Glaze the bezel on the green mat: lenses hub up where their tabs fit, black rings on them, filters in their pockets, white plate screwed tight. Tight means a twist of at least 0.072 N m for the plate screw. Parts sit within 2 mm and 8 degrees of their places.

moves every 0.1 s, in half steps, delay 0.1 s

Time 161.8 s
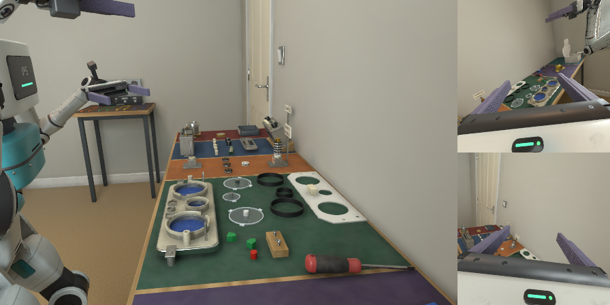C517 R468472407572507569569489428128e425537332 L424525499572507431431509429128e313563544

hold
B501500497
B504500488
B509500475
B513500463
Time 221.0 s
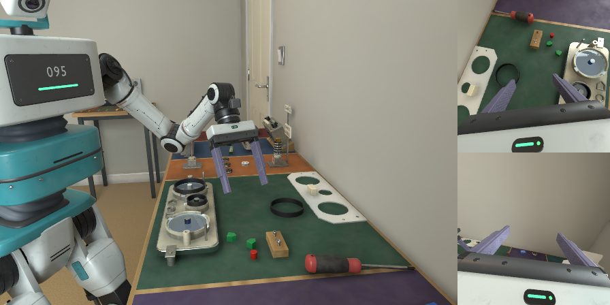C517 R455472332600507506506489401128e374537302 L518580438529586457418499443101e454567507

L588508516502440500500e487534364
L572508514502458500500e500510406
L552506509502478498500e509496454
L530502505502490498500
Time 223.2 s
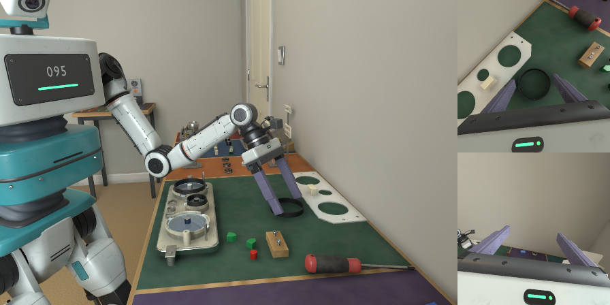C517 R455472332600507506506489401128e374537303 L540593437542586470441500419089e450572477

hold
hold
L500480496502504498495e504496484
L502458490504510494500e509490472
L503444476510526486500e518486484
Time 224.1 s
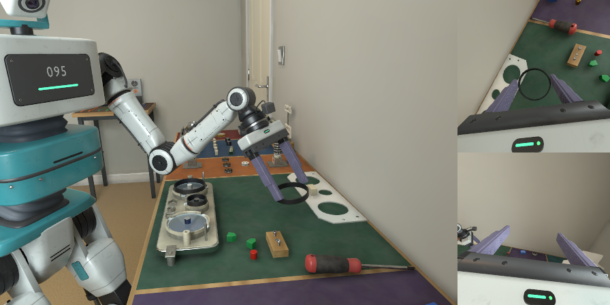C517 R455472332600507506506489401128e374537303 L541577429547582467420523445088e456568474

L495450458521550473500e531480527
L493456458521550473500e527480523
L491458458523550471500
L487458460523548471500
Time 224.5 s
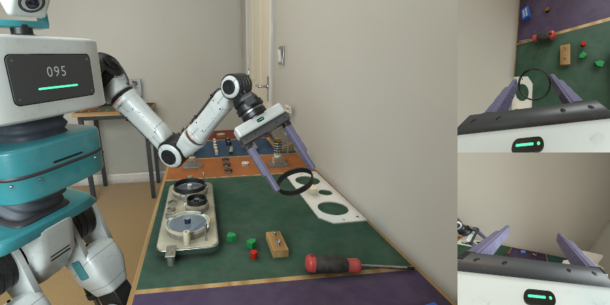C517 R455472332600507506507489401128e374537303 L540567421550579463413545479088e461564478

L485460462523546471500
L485462462525548471500
L483464462525548471500
L479466464525546471500
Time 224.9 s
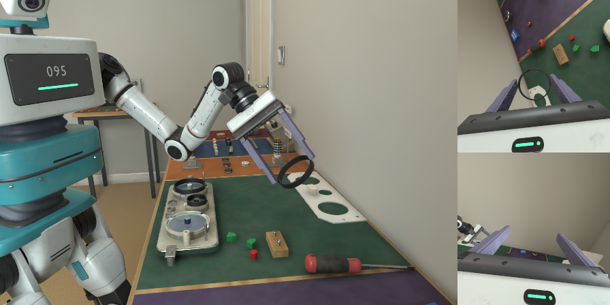C517 R455472332600507506506489401128e374537303 L537557411553574459428565525088e467558481

L477470467527546471500
L477472467527546471500
L477474467527546471500
L475476469527546471500e522474511
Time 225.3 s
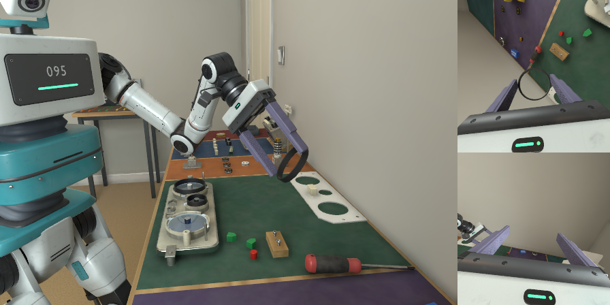C517 R455472332600507506506489401128e374537303 L532551403554572456459568560088e472553482

L473478471527544471500e520474512
L471482473527544471500e518474508
L471484475529544471500
L469486475529544471500
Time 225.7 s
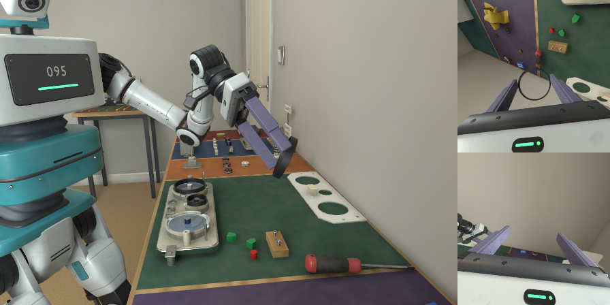C517 R455472332600507506506489401128e374537303 L526546397554570453498557582088e476548484

L469488477529544469500
L469490479529544469500
L469492479529544471500
L468494481531544471500
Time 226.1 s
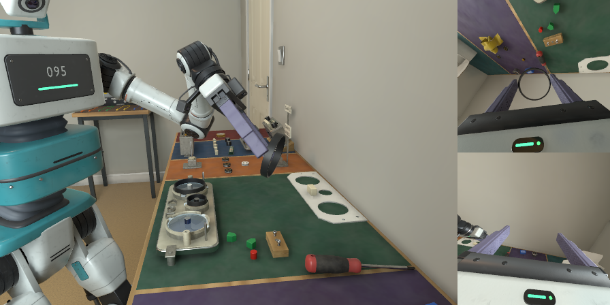C517 R455472332600507506506489401128e374537303 L519544392554568450538533586088e479542485

L468498483531544471500
L470500485531544471500
L468502487531544471500
L468504489531544471500
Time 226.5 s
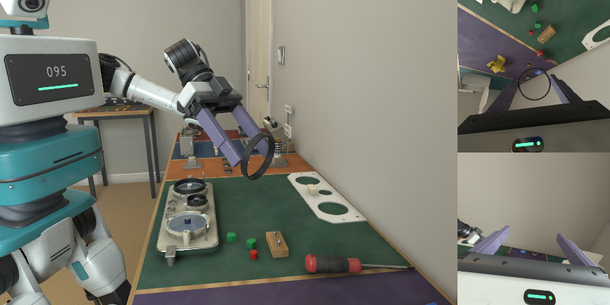C517 R455472332600507506506489401128e374537303 L512543388552569449570500572088e482537486

L468506491531542471500
L470508493531542473500
L470508495531544473500
L470510497531544471500
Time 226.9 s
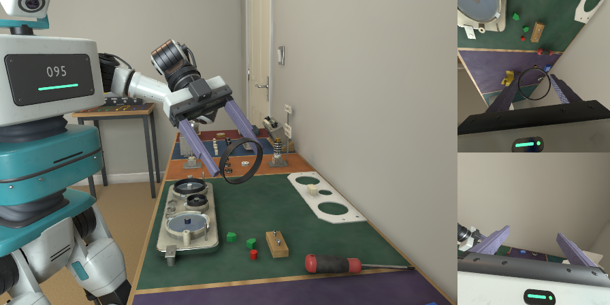C517 R455472332600507506506489401128e374537303 L506545386551570449584472546088e483533486

L470514499533542471500
L470516501533542473500
L470516503533544473500
L472518505533544473500
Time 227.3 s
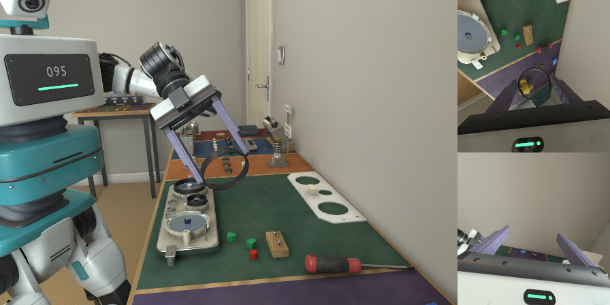C517 R455472332600507506506489401128e374537303 L498548386549572451583444502088e485527486

L474520507533544475500
L474520509533544475500e506474504
L474522511533544475500e506472504
L476524515533544475500e504484506
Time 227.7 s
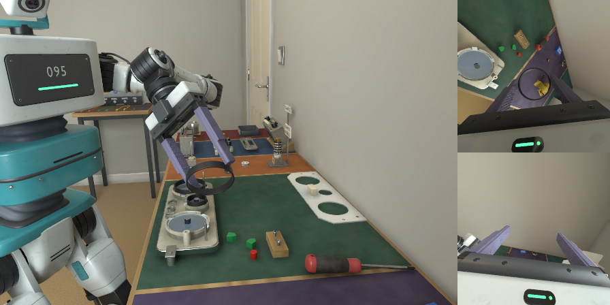C517 R455472332600507506506489401128e374537303 L492552388548575454564434460088e486521487

L476524517533544477500e502492504
L478524519533544477500
L478526519535546477500
L479528523536546479500
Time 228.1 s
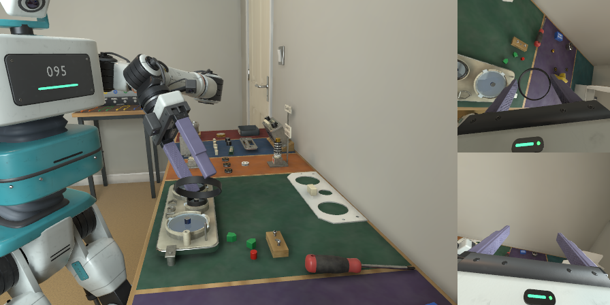C517 R455472332600507506507489401128e374537303 L487558391546578457532441426088e487518487

L481528524536544479500
L483528528536544479500
L483528528536546481500
L483530530536546483500
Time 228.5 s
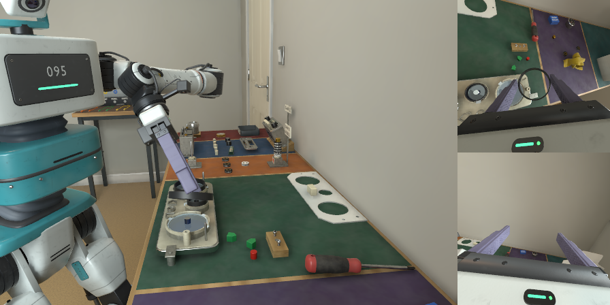C517 R455472332600507506506489401128e374537303 L483564397545581464494462408088e488514488

L485534534536546483500
L487536536536546483500
L487540534534542485500
L491542524524530491500
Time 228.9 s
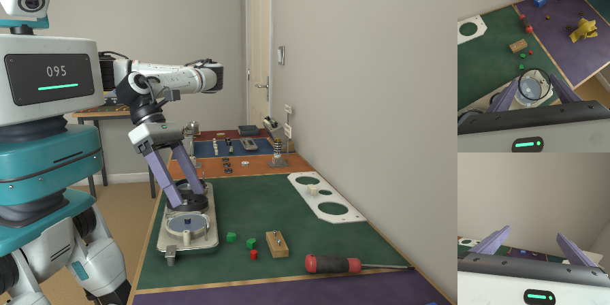C517 R455472332600507506507489401128e374537303 L480572405544585471458491410088e488511489

L494538512512516496500
L498524506
hold
hold
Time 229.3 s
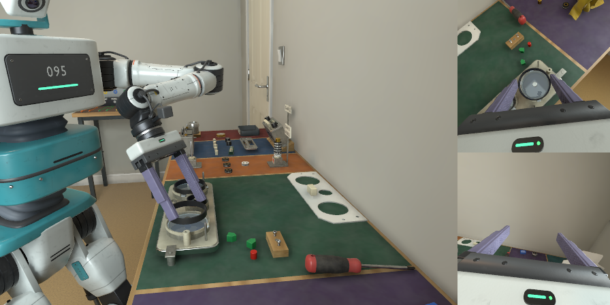C517 R455472332600507506507489401128e374537303 L479579407544586473448500414088e488512490

L500500500
L500502500
L500512500502500500500
L500522500
L500520498
